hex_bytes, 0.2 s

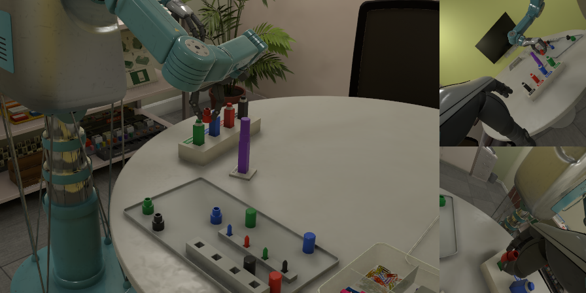R -21 597 1375, -2 100 -1, -98 -1 22, 20, tips 15 29 124, 22 64 126, 4 64 125. L -97 513 1802, 19 97 -17, -71 26 66, 96, tips 15 12 123, 21 -106 124, 4 -106 125. Base. Camera 747, 1 45 89, 100 -2 0

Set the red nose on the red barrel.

6A87C57CD7FB80D64BF00800800800800800800800800800800800800800800800000800800800800800800800800800800800800
